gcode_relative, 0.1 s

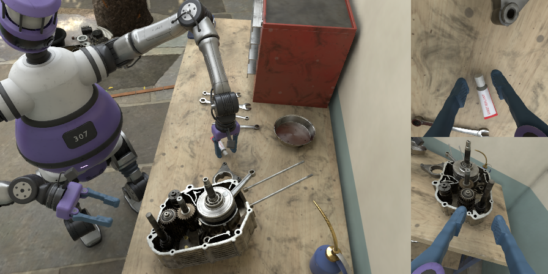R 596 -64 182, 69 65 -32, 72 -67 16, 45. L 543 377 35, 10 -2 -100, -23 -97 0, 40. Camera 1068 -105 961, -51 38 -77, 61 79 -1

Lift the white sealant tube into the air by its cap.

T2 G91 G1 X0.9 Y0.0 Z-4.9
